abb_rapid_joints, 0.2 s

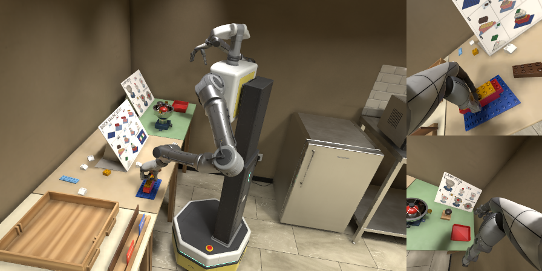R joints 14 79 16 130 76 -93 40, 502 -459 472, 0 0 -100, 100 0 0, 104, tips 9 -10 133, 25 112 135, 7 113 135, -11 113 131. L joints -51 45 13 130 -158 46 -139, 225 444 54, 1 0 -100, -91 -41 -1, 0, tips 18 -41 119, 20 -59 120, 7 -47 80, -11 -43 71. Torso joints 828. Base. Camera -467 1309 951, 38 -79 -48, -87 -48 11
T_ROB_R: MoveAbsJ [14.5,78.6,16.1,130.5,75.6,-92.5,40.2], vmax, fine, tool0;
T_ROB_R: g_MoveTo 103.7;
T_ROB_R: Set_thumb [8.8,-10.0,133.1];
T_ROB_R: Set_index [24.9,112.2,134.9];
T_ROB_R: Set_middle [6.5,112.7,135.3];
T_ROB_R: Set_ring [-11.4,113.1,131.3];
T_ROB_L: MoveAbsJ [-51.2,44.8,13.0,129.6,-158.2,46.1,-139.4], vmax, fine, tool0;
T_ROB_L: g_MoveTo 0.0;
T_ROB_L: Set_thumb [18.3,-40.5,119.2];
T_ROB_L: Set_index [19.8,-58.9,119.9];
T_ROB_L: Set_middle [6.6,-46.6,80.1];
T_ROB_L: Set_ring [-10.7,-43.5,71.5];
Set_torso [828.1];
Set_base [0.0,0.0,0.0];

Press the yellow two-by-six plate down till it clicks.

T_ROB_R: MoveAbsJ [15.4,79.0,15.3,130.4,75.8,-92.6,40.6], vmax, fine, tool0;
T_ROB_L: MoveAbsJ [-50.1,44.0,11.3,127.5,-159.5,45.5,-139.8], vmax, fine, tool0;
T_ROB_L: Set_thumb [18.3,-50.5,118.2];
T_ROB_L: Set_index [20.8,-49.9,117.9];
T_ROB_L: Set_middle [6.6,-46.5,77.1];
T_ROB_L: Set_ring [-10.7,-43.5,68.5];
Set_torso [826.1];
Set_base [0.1,0.0,0.0];
